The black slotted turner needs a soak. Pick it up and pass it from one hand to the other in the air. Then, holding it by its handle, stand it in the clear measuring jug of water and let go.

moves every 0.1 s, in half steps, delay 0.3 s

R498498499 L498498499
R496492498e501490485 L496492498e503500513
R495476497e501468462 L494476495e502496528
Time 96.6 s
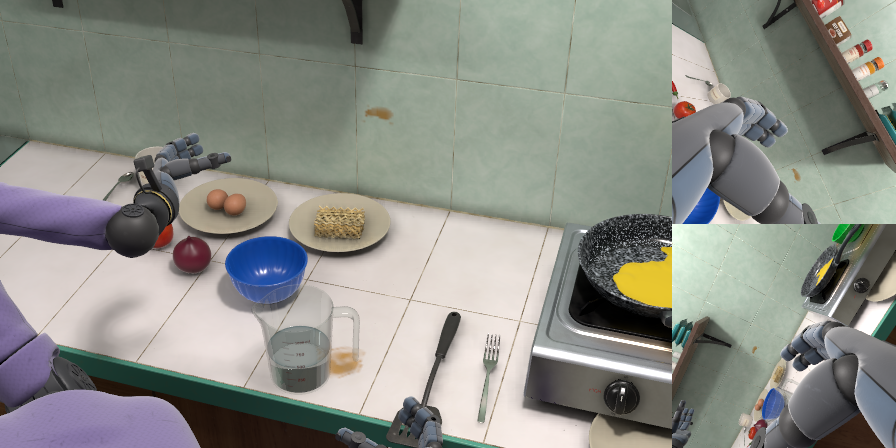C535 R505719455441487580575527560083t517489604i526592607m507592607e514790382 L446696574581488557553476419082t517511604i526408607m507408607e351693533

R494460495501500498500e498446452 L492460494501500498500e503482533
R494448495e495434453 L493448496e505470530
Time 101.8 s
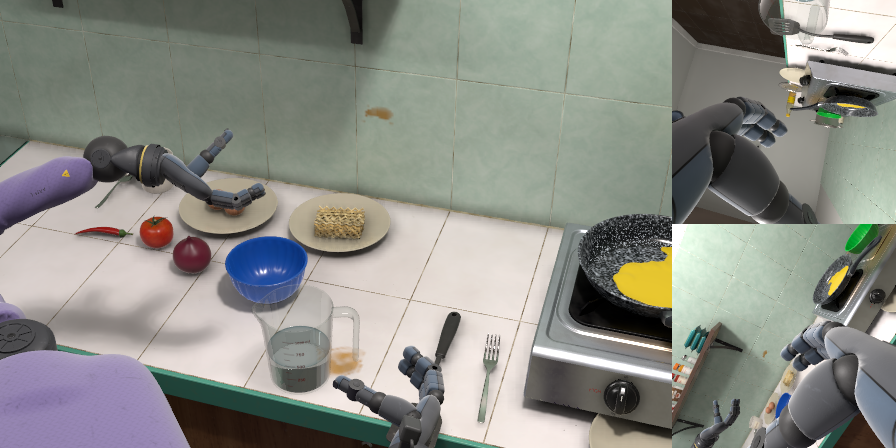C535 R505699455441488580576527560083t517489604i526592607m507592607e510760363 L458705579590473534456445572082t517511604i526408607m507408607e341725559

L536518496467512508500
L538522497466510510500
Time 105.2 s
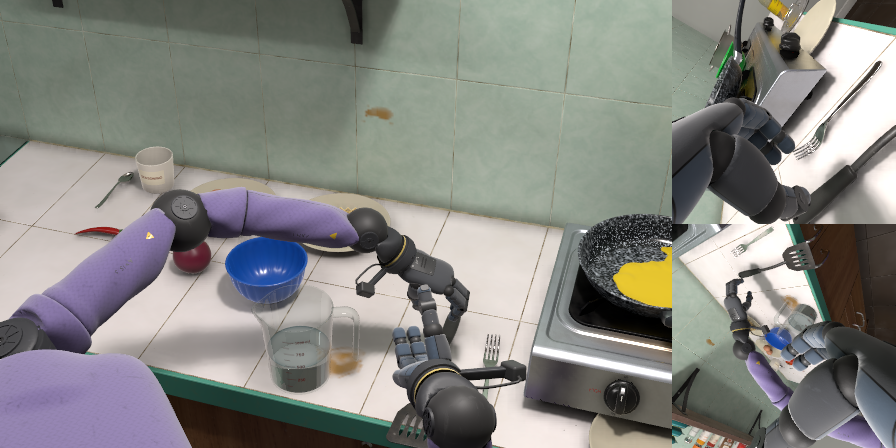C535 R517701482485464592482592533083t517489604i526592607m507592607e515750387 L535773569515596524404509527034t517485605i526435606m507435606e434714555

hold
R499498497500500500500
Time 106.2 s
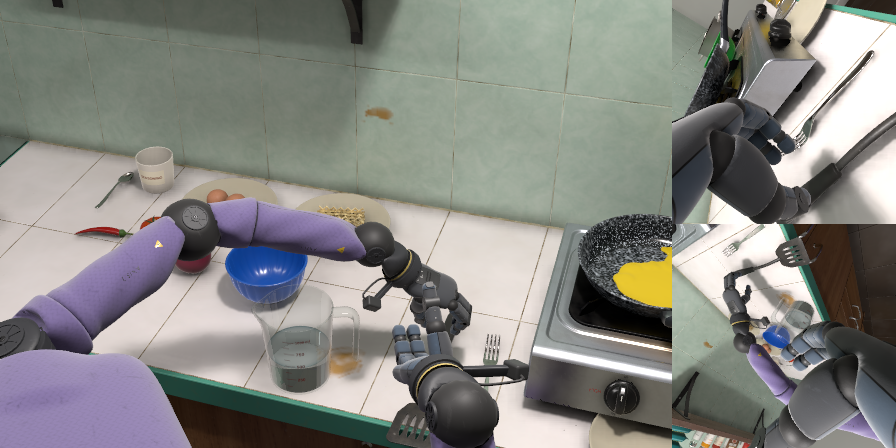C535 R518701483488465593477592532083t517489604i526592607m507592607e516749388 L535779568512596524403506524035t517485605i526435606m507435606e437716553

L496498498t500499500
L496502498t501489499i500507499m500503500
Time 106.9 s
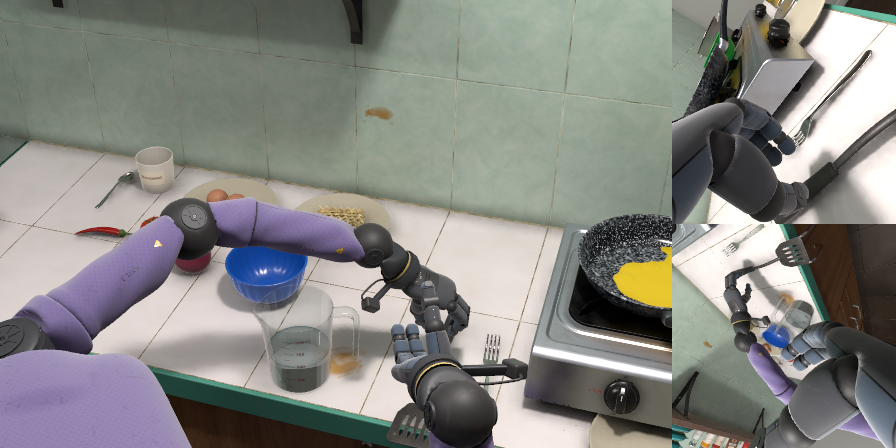C535 R518701483488465593477592532083t517489604i526592607m507592607e515749389 L535780568512596524403506524027t517480605i526437606m507437606e437716553

L496508498
L499508497
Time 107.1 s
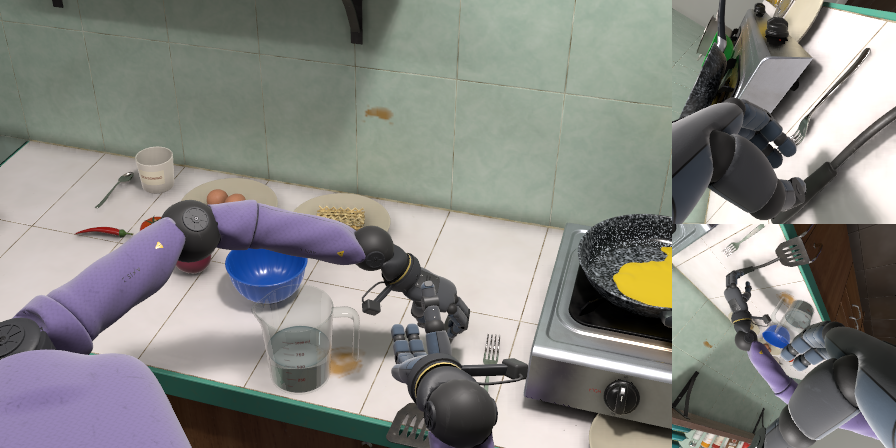C535 R518701483488465593477592532083t517489604i526592607m507592607e515749389 L535781568512596524403506524019t517475604i526440605m507440605e438717553

L497508496t500504501
L497508496
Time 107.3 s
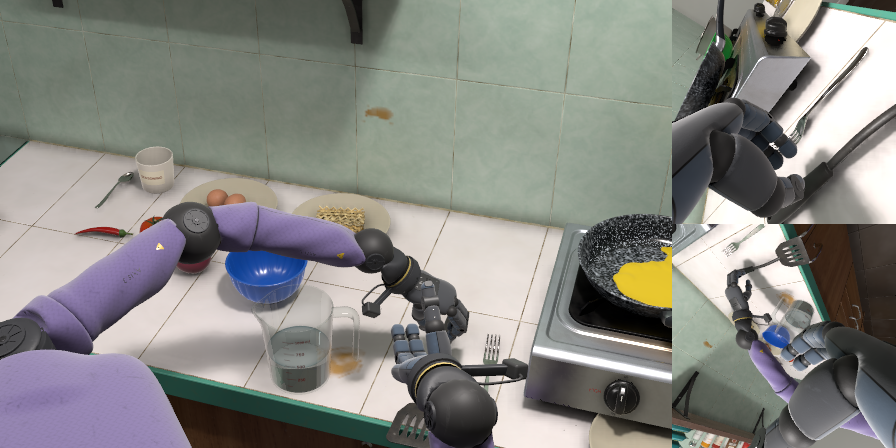C535 R518701483488465593477592532083t517489604i526592607m507592607e515749389 L535782568513596523403507524017t518473604i526441606m507441606e438718553

L497508496
L500508496501500498500
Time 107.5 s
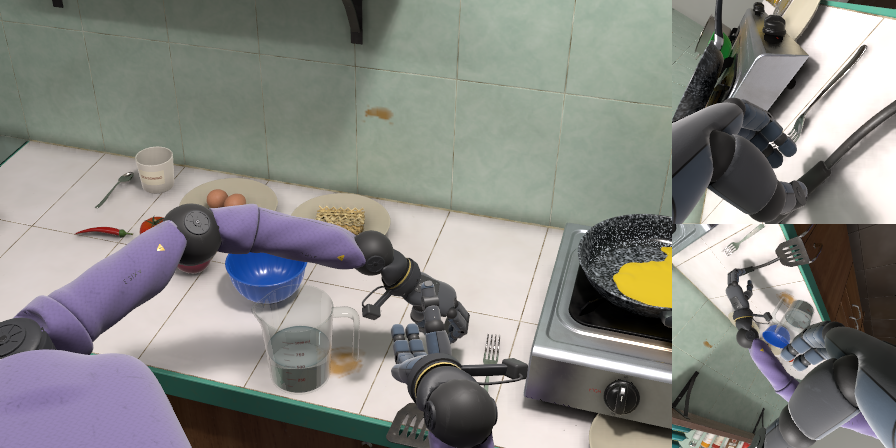C535 R518701483488465593477592532083t517489604i526592607m507592607e515749389 L535783568513596523403507524026t517480605i526438606m507438606e438719553

L499506497
L497508496
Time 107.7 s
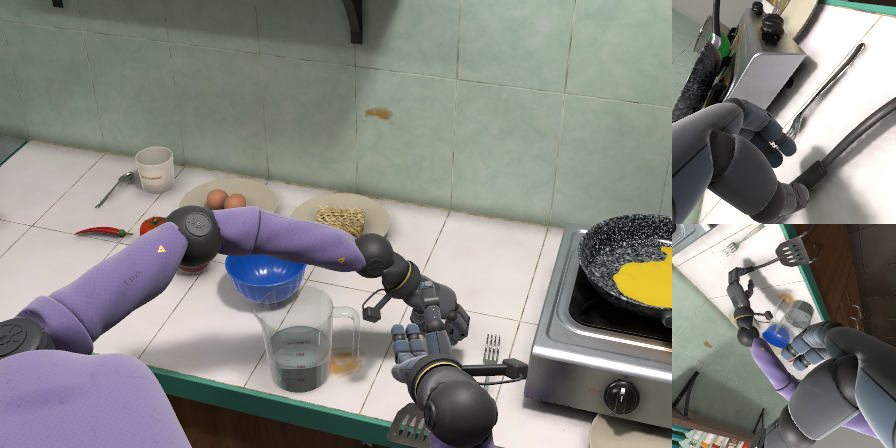C535 R518701483488465593477592532083t517489604i526592607m507592607e515749389 L535785568512596523403507524028t517482605i526438606m507438606e438720553

L497508496
L497508496
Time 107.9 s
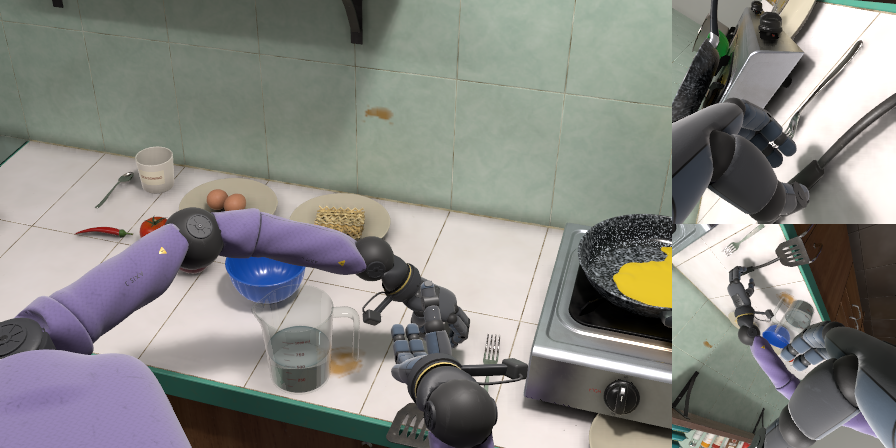C535 R518701483488465593477592532083t517489604i526592607m507592607e515749389 L536786568513596523403507524028t517482606i526438606m507438606e439721553

L497508496
L498508499
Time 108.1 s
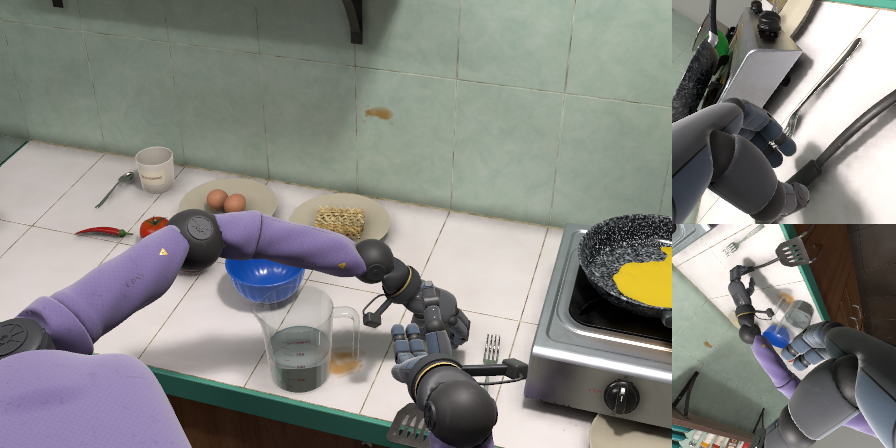C535 R518701483488465593477592532083t517489604i526592607m507592607e515749389 L536787568513596523403507524028t517482606i526438606m507438606e439721553

L498508499
L497508496
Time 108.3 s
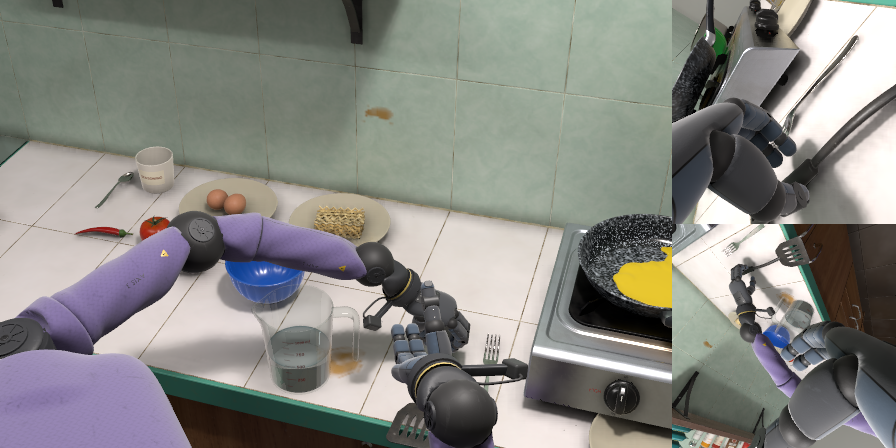C535 R518701483488465593477592532083t517489604i526592607m507592607e515749389 L536789568513596523403507524028t517482606i526438606m507438606e439722553

L497506496
L496506498
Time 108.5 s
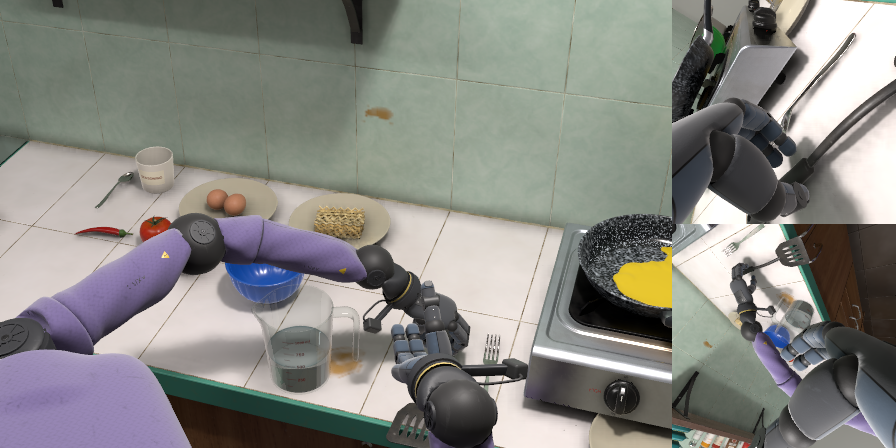C535 R518701483488465593477592532083t517489604i526592607m507592607e515749389 L536790568513596523403507524028t517482606i526438606m507438606e439723553

L496506498
L497504496
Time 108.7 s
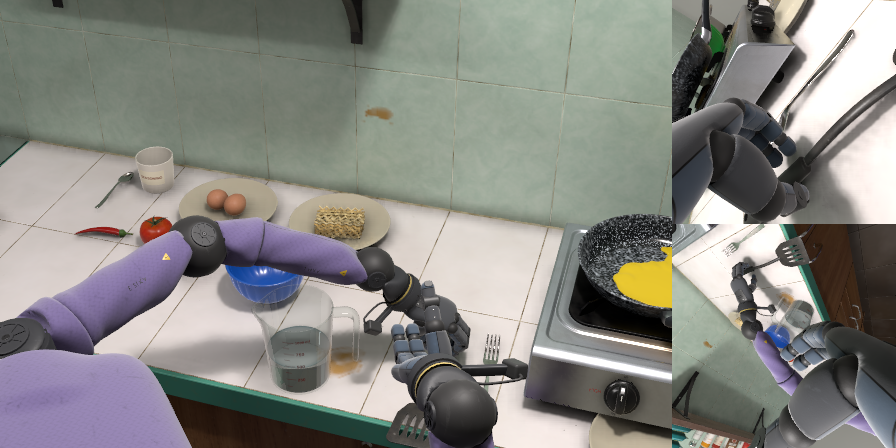C535 R518701483488465593477592532083t517489604i526592607m507592607e515749389 L536791568513596523403507524028t517482606i526438606m507438606e439724552

L497504496
L496504498
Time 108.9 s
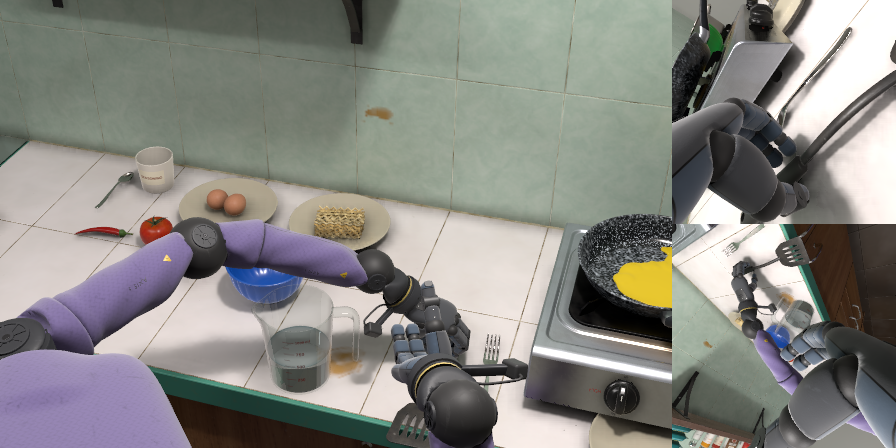C535 R518701483488465593477592532083t517489604i526592607m507592607e515749389 L536792568513596523403507524028t517482606i526438606m507438606e440725552

L496496498
hold
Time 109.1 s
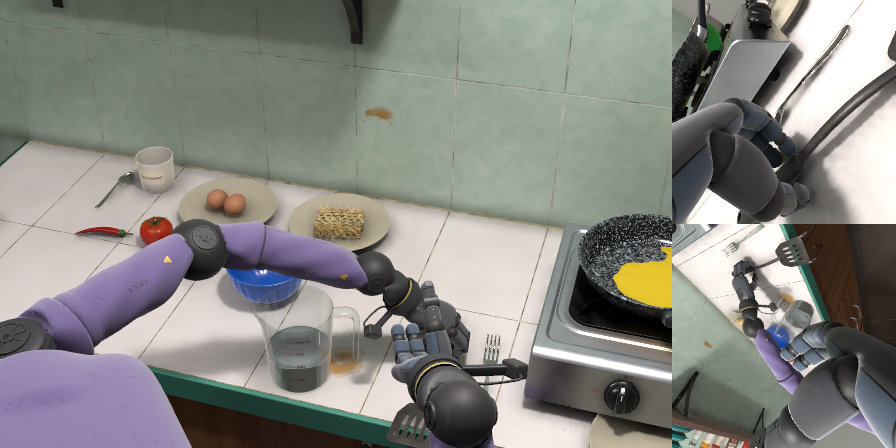C535 R518701483488465593477592532083t517489604i526592607m507592607e515749389 L536793568513596523403507524028t517482606i526438606m507438606e440725552

hold
hold
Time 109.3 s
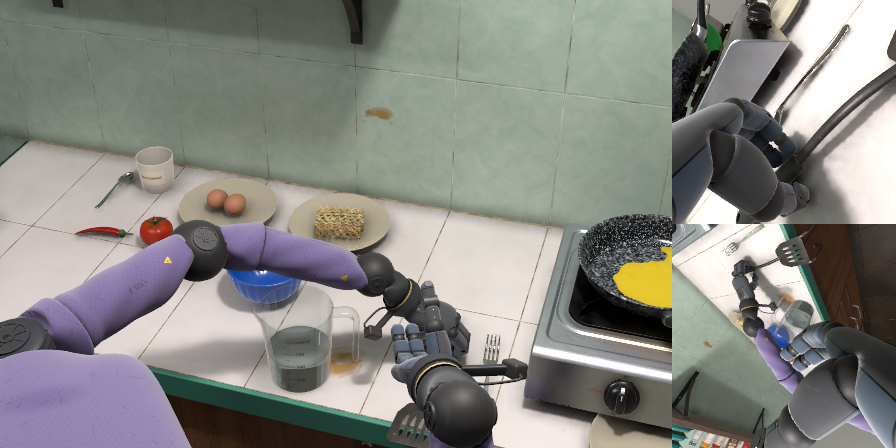C535 R518701483488465593477592532083t517489604i526592607m507592607e515749389 L536793568513596523403507524028t517482606i526438606m507438606e440725552

hold
hold
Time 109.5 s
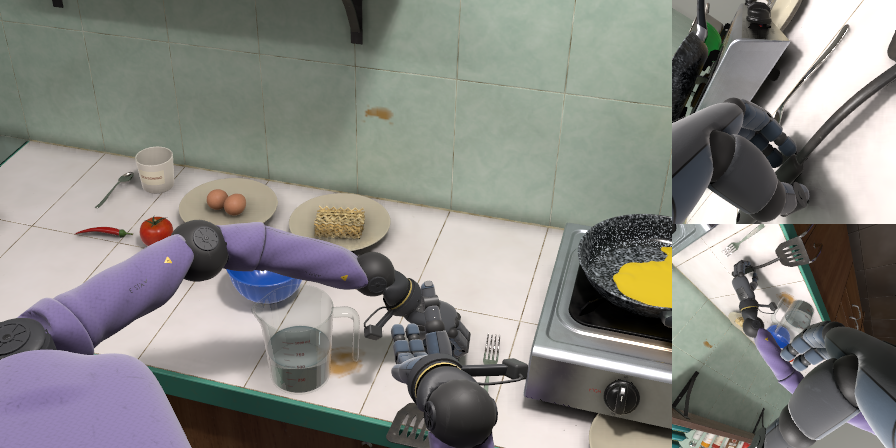C535 R518701483488465593477592532083t517489604i526592607m507592607e515749389 L536793568513596523403507524028t517482606i526438606m507438606e440725552

Lt500496500i500503500m500503500
Lt500494500i500505500m500505500
hold
Lt500495500i500505500m500505500
Lt500496500i500505500m500505500
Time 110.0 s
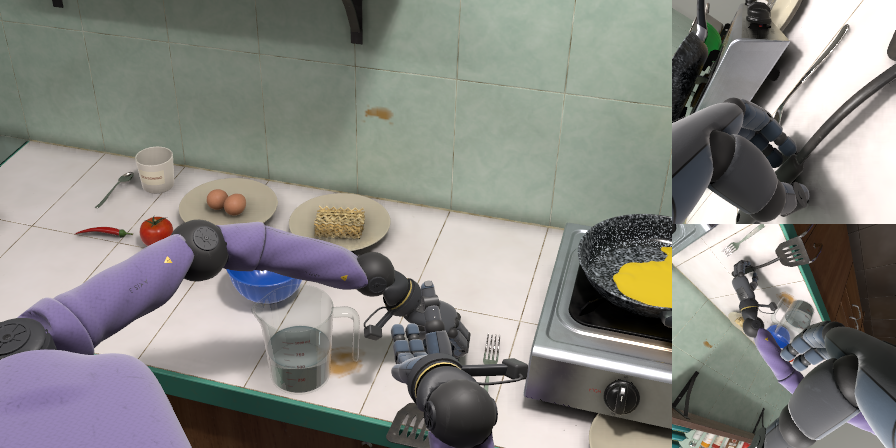C535 R518701483488465593477592532083t517489604i526592607m507592607e515749389 L536793568513596523403507524025t517480606i526439606m507439606e440725552

Lt500501500i500505500m500499500
Li500505500
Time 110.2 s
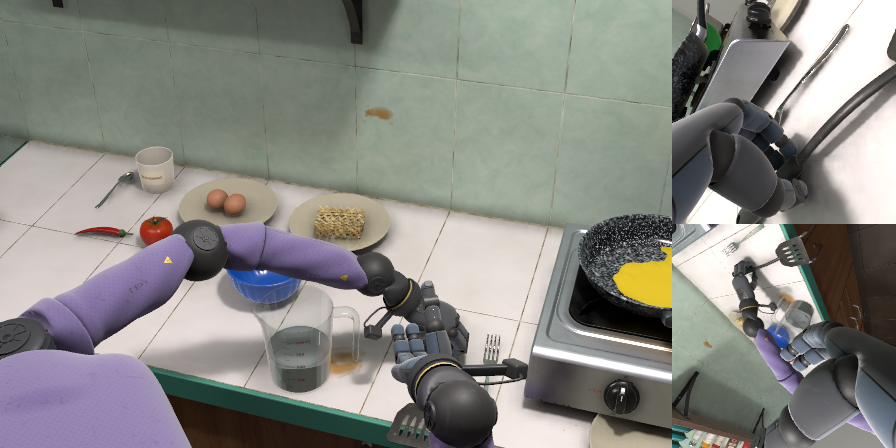C535 R518701483488465593477592532083t517489604i526592607m507592607e515749389 L536793568513596523403507524019t517477606i526442606m507442606e440725552

Li500506500
hold
hold
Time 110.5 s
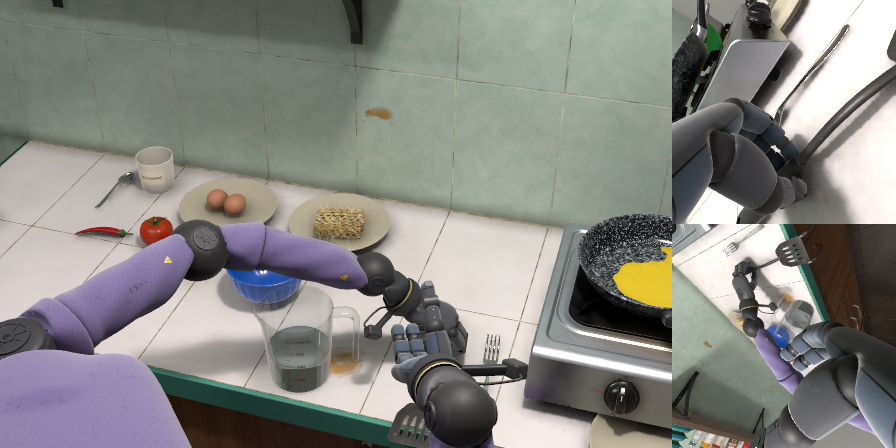C535 R518701483488465593477592532083t517489604i526592607m507592607e515749389 L536793568513596523403507524017t517477606i526444607m507444607e440725552

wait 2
Li500504500
Lt501487497i500509497m500505498
Lt503474491i500518492m500510496
Lt504463482i500525486m500515493
hold
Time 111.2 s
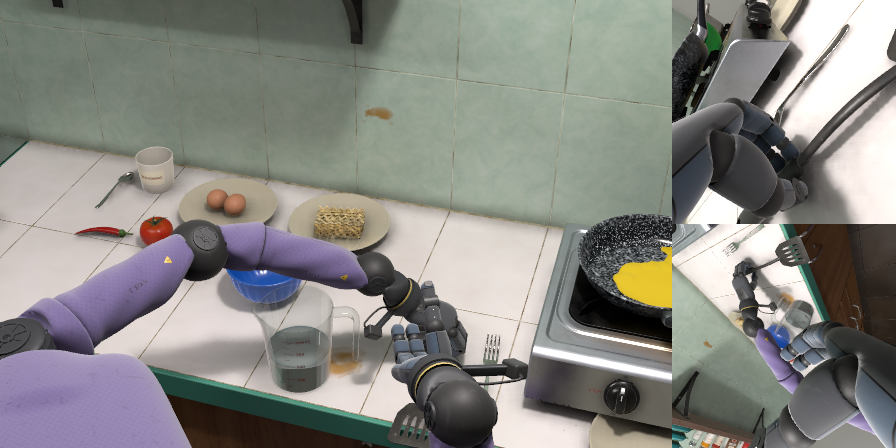C535 R518701483488465593477592532083t517489604i526592607m507592607e515749389 L536793568513596523403507524018t517478606i526445607m507445607e440725552

Li500524486m500514494
hold
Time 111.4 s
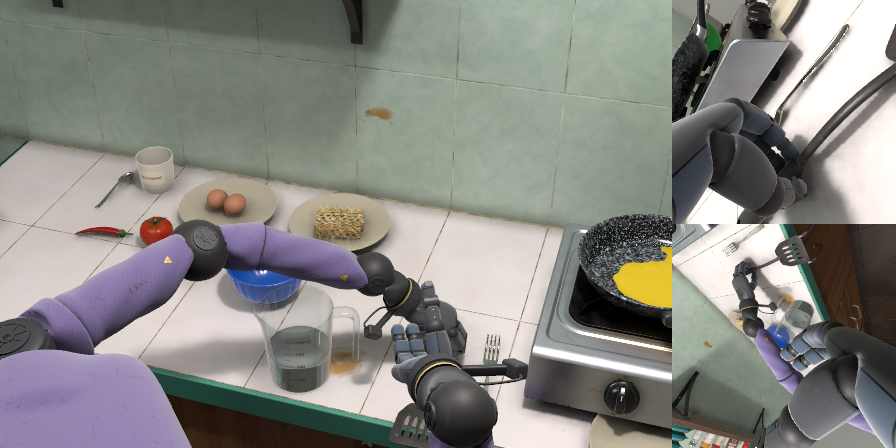C535 R518701483488465593477592532083t517489604i526592607m507592607e515749389 L536793568513596523403507524014t517476606i526446606m507446606e440725552

hold
R500498504498500508500 L497476496
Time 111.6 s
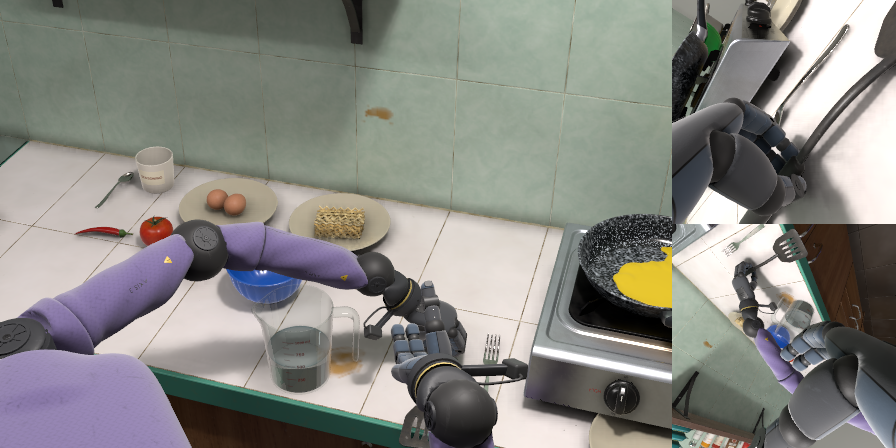C535 R518701483488465593477592532083t517489604i526592607m507592607e515749389 L536793568513596523403507524012t518474605i526447606m507447606e440725552

R502498510495502515500 L496450496
R502496514493504523500 L496422494499502497500
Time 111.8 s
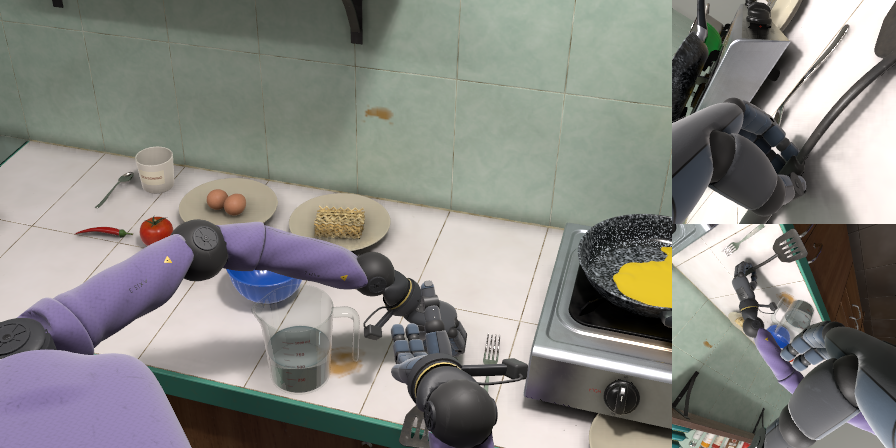C535 R518701483488465593477592532083t517489604i526592607m507592607e515749389 L536793568513596523403507524012t518474605i526447606m507447606e440725552

R503496517491504531500 L496408489498506495500
R505498521490504533500 L495412484497514487500
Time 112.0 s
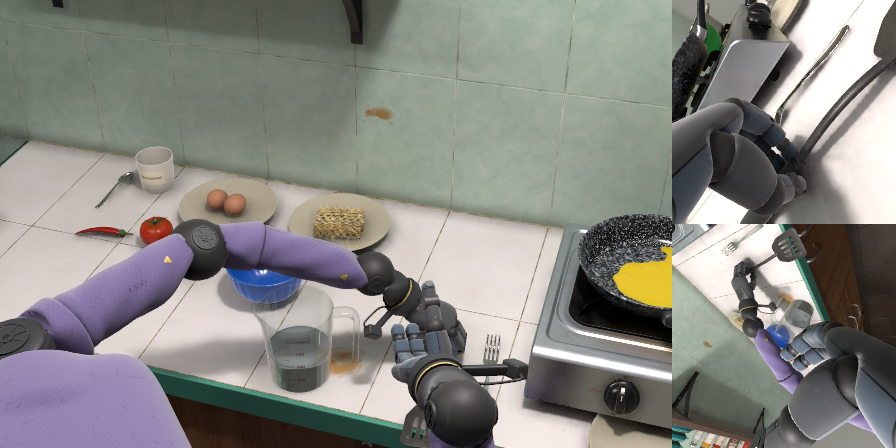C535 R518701484489465593475592531083t517489604i526592607m507592607e515749389 L536792567513596523403507524012t518474605i526447606m507447606e440724552

R504498522489506535500 L493422483497522480500
R504496522489506535500 L492434485497526476500
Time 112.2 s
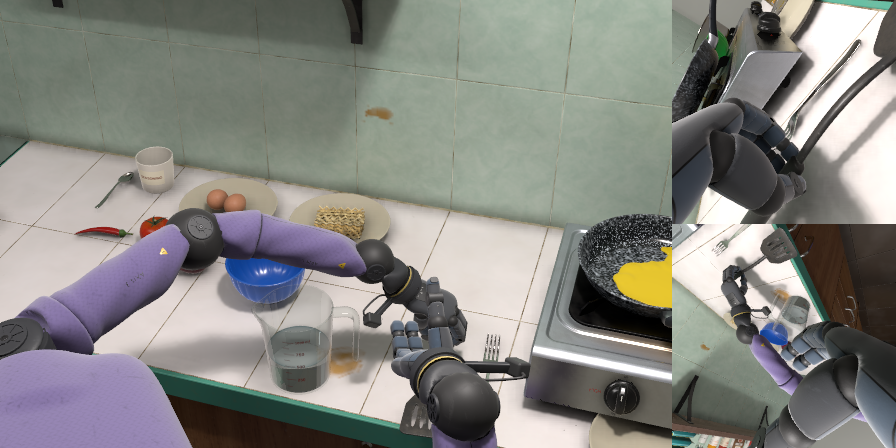C535 R519701486494467594465589529083t517489604i526592607m507592607e515747392 L536781567515596523404509526012t518474605i526447606m507447606e437717554

R505496521489506535500 L493442483499528475500
R503496520489506535500 L492448480499528475500
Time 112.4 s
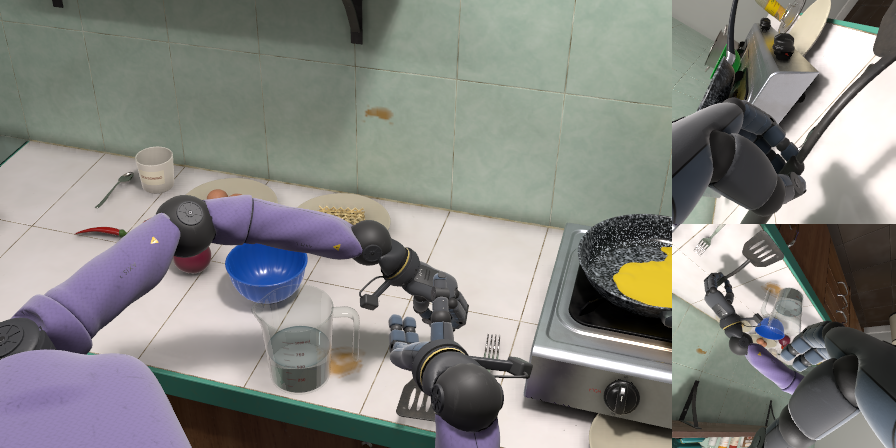C535 R520701488500471596454585526083t517489604i526592607m507592607e515746394 L536773565521595521406514532012t518474605i526447606m507447606e432715557

R503496520489506535500t500501500 L492450480498528477500
R502496519489506535500t500506502i500496501m500498501 L491456482498528477500
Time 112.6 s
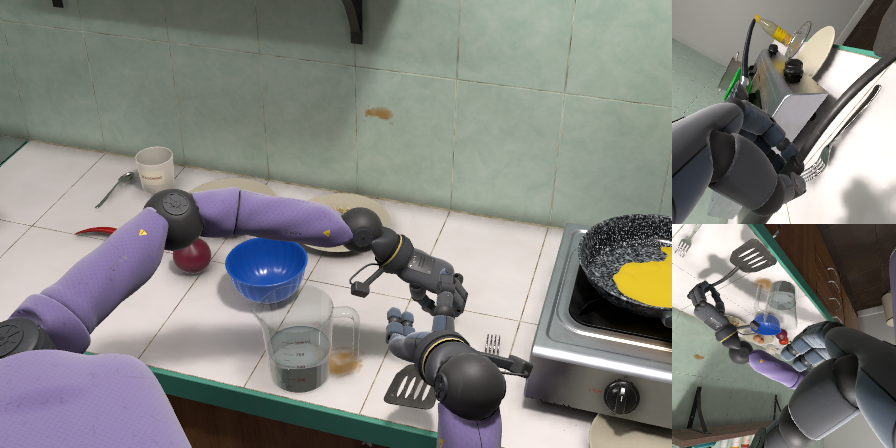C535 R520701491504474596446580524083t517489604i526592607m507592607e515745395 L535767564530594518410521538012t518474605i526447606m507447606e430715559

R503494517490508533500t500503501i500496500m500496500e502478510 L490460479501528476500
R503494517492508534500t500508502i500493500m500495500e502476505 L488462478502526474500
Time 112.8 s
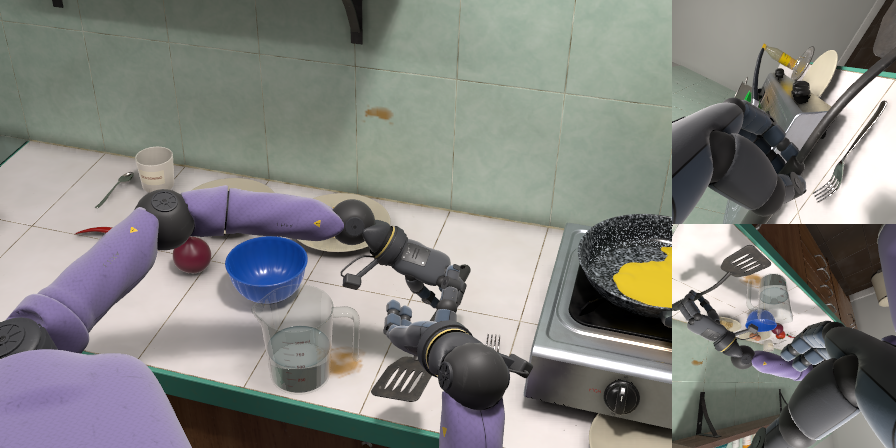C535 R521701493510479597436573522083t517489604i526592607m507592607e515743398 L535762562540591514417529548012t518474605i526447606m507447606e426718561

R503496517491508536500t500502500i500497499e501478507 L489464477501526476500
R501496516491508536500t500506501i500498500m500499500e499482515 L489468477503528477500t502466483i500525486
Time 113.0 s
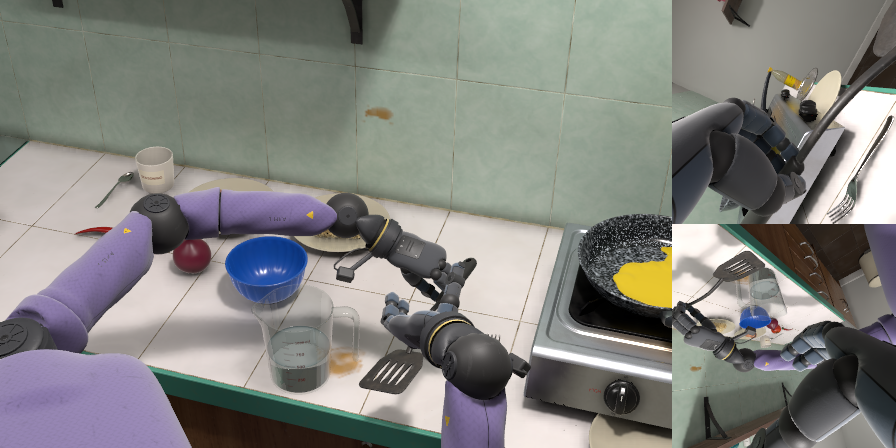C535 R522701495515485598427565521083t517491605i526591607m507591607e515742400 L535757560549587509425536556012t518474605i526447606m507447606e424721563

R503496517490508533500t500513502i500491501m500496501e496486516 L488472478503528477500
R501494516492508534500t500503500i500497500m500498500 L488472478504526475500
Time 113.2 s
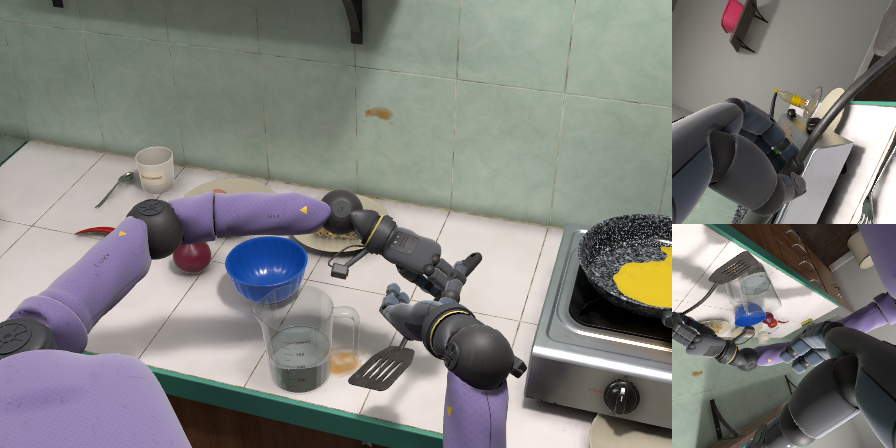C535 R523701498520492598418553522077t517495606i526587607m507587607e515738401 L534752558560580503438544565012t518474605i526447606m507447606e421726565

R500494513492510534500t500510501i500491500m500495500 L487474478506526476500
R500494513492510534500t500497499i500498499m500500499 L486474475506526476500
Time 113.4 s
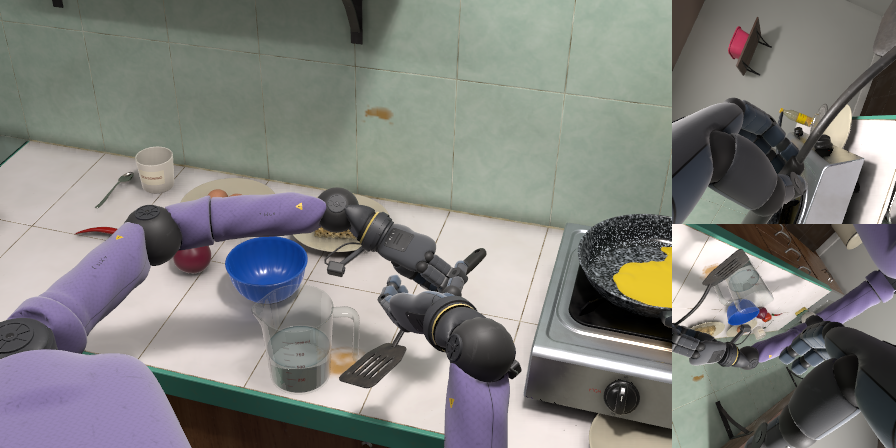C535 R523701500523497597414545522075t517496606i526586607m507586607e515737401 L533750556565576498446547570012t518474605i526447606m507447606e421728565

R502496514492508534500t500511500i500490500m500495500 L487476473506526476500
R502496514492510534500t500497499i500497500m500499500 L487478473507528477500
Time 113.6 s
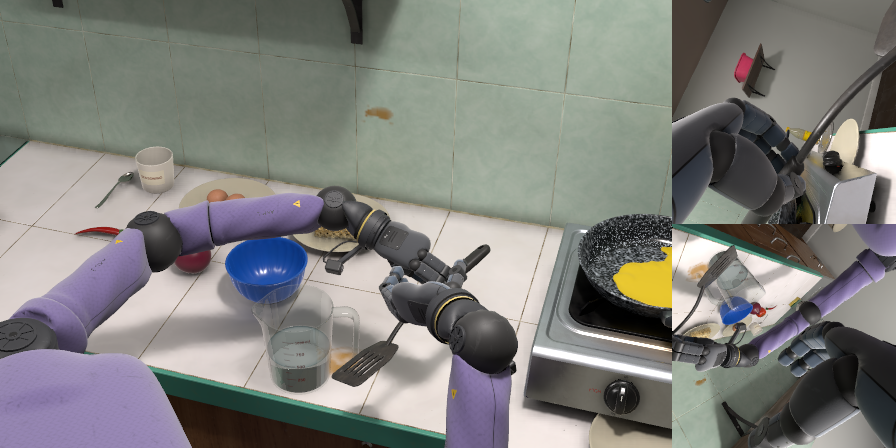C535 R524701502527505596408531524064t517503607i526583607m507583607e515735404 L532746553573568491461552576012t518474605i526447606m507447606e420732565

R500496513492510534500t500509500i500489500m500494500 L486478475507528477500
R498494513494510535500t500495499i500498500m500499500 L484478474507526477500
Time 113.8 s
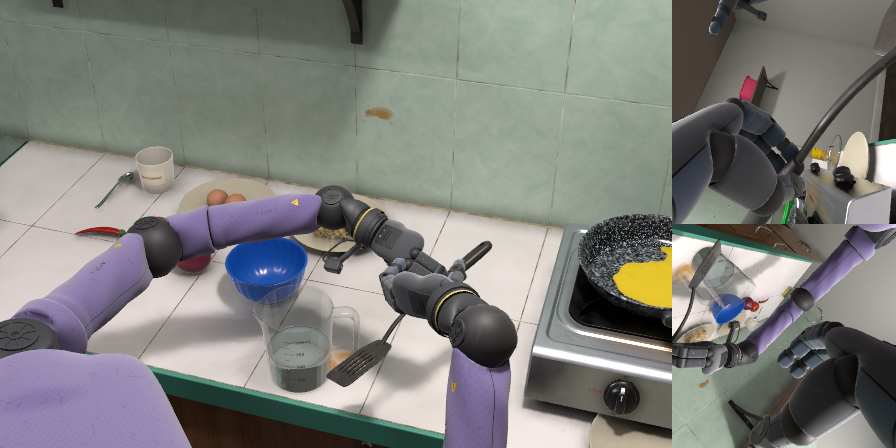C535 R524701504529510595406523526060t517505607i526581607m507581607e514734405 L531744551576563486471553580012t518474605i526447606m507447606e420733565

R500496513494510535500t500507499i500491499m500496499 L482480473509526478500
R501496512494512535500t500496499i500501500m500501500 L482478473509526478500
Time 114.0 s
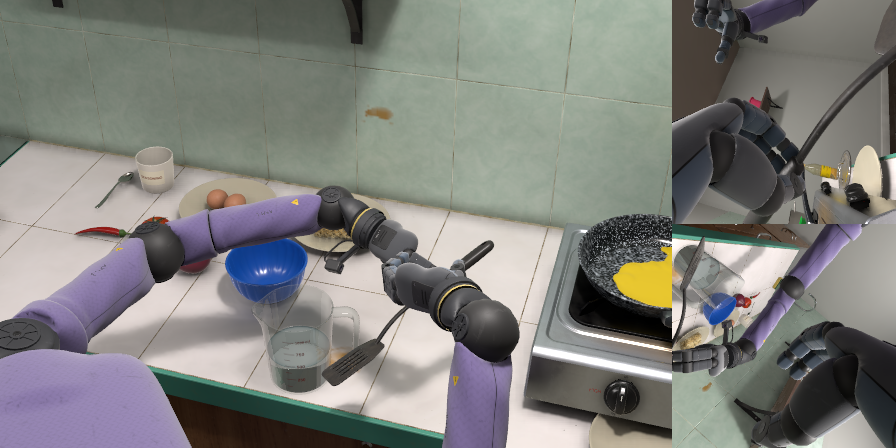C535 R524701506531517594405511529054t517508607i526578607m507578607e514733406 L530742549580556480484553584011t517474605i526447606m507447606e421735565

R499496511494512535500t500503499i500494499m500496499 L482478473510526476500
R501496512494510535500t500498499i500501500m500500501 L483476471510526476500
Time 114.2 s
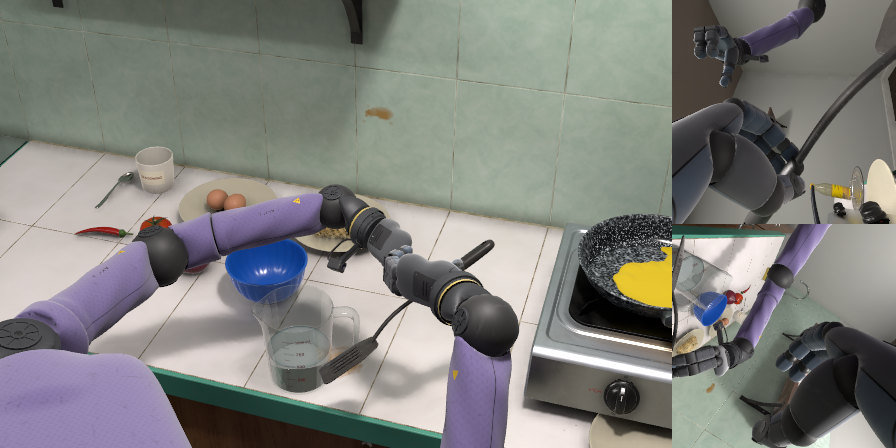C535 R525701508532525591406496534051t517508607i526575607m507575607e513732408 L528739545583548471501551586011t517474605i526447606m507447606e423737564

R500498513494510533500t500499500i500499500m500499500 L482474473510524476500
R499498511495512531500t500504500i500496500m500498500 L484470474509522478500
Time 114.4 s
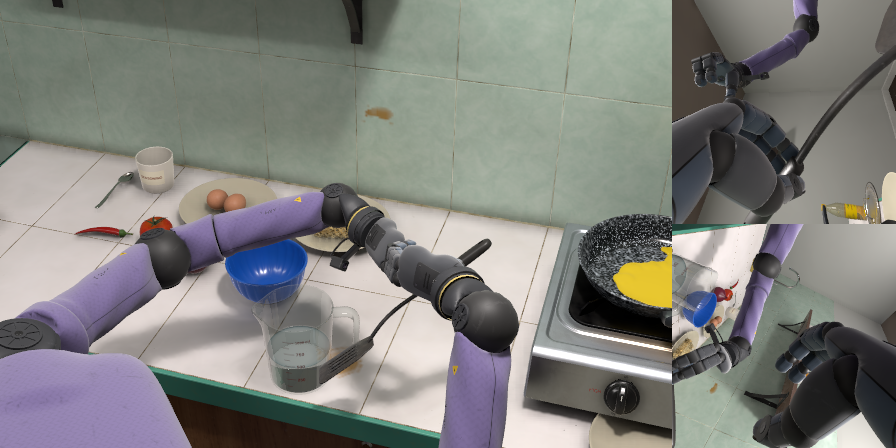C535 R525701509532530590408487537048t517510606i526573606m507573606e513732409 L526737543584543466510548587011t517474605i526447606m507447606e424737563

R500498509494510529500t500501500i500499500m500499500 L484470474510522480500
R500498509496508525500i500499500m500499500 L487470478508518484500
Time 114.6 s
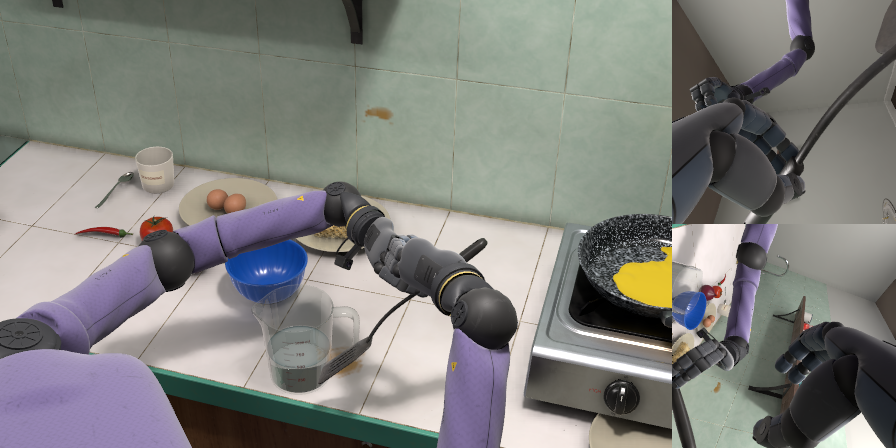C535 R525701511531537588412476541047t517509606i526572606m507572606e513731410 L525735540584537459523543587011t517474605i526447606m507447606e425738562

R500500509498508521500 L488472478507514486500
R501504512498506513500 L490474484505510489500
